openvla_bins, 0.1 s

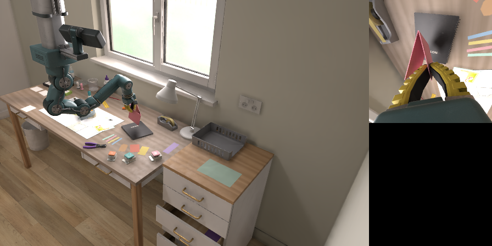R -357 -85 1941, 3 68 73, -58 61 -54, 0. Base. Camera 1048, 5 -86 -51

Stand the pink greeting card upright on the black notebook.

132 131 125 120 117 112 1 128 128 128
